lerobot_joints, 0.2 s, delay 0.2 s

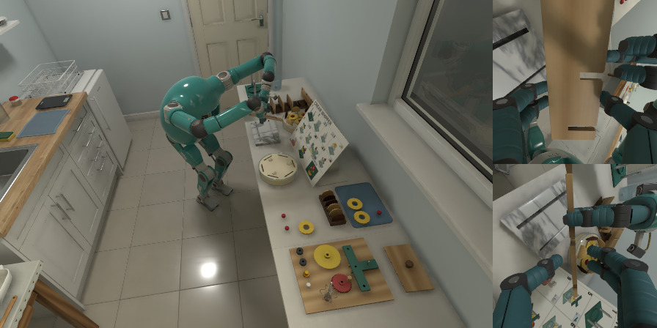R joints 125 48 -64 76 -53 74 134, 545 66 214, -17 67 -72, -17 70 70, 34, tips 0 -26 145, 12 25 146, -12 25 146. L joints 122 90 -75 122 -57 47 -23, 484 91 179, 18 -70 -69, 15 -67 73, 65, tips 0 41 145, 12 -42 146, -12 -41 146. Torso joints 320. Base. Camera 1329 -1064 1110, -48 56 -68, 80 60 -7
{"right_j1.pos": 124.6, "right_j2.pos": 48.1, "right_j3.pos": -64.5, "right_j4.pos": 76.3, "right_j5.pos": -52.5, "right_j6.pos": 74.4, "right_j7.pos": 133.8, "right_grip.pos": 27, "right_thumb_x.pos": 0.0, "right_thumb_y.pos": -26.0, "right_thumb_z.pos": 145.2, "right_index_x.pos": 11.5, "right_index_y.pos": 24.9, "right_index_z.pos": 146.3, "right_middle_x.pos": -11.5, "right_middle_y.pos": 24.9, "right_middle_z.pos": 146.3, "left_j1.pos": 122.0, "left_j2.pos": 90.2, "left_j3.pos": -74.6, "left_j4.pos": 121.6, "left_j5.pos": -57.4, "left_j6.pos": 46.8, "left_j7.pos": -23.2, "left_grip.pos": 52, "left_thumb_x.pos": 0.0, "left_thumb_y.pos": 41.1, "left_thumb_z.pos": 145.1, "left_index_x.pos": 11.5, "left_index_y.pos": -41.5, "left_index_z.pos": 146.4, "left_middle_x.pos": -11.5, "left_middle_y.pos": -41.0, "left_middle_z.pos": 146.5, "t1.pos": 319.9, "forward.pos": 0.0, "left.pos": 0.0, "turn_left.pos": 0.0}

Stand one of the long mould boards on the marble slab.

{"right_j1.pos": 123.4, "right_j2.pos": 46.2, "right_j3.pos": -65.5, "right_j4.pos": 77.2, "right_j5.pos": -54.0, "right_j6.pos": 71.5, "right_j7.pos": 134.4, "right_grip.pos": 18, "right_thumb_x.pos": 0.0, "right_thumb_y.pos": -19.9, "right_thumb_z.pos": 145.2, "right_index_x.pos": 11.5, "right_index_y.pos": 18.9, "right_index_z.pos": 146.3, "right_middle_x.pos": -11.5, "right_middle_y.pos": 18.9, "right_middle_z.pos": 146.3, "left_j1.pos": 122.1, "left_j2.pos": 90.2, "left_j3.pos": -74.6, "left_j4.pos": 121.6, "left_j5.pos": -57.5, "left_j6.pos": 46.8, "left_j7.pos": -23.1, "left_grip.pos": 40, "left_thumb_x.pos": 0.0, "left_thumb_y.pos": 5.4, "left_thumb_z.pos": 134.3, "left_index_x.pos": 11.5, "left_index_y.pos": -11.5, "left_index_z.pos": 139.4, "left_middle_x.pos": -11.5, "left_middle_y.pos": -11.0, "left_middle_z.pos": 139.6, "t1.pos": 319.9, "forward.pos": 0.0, "left.pos": 0.0, "turn_left.pos": 0.0}
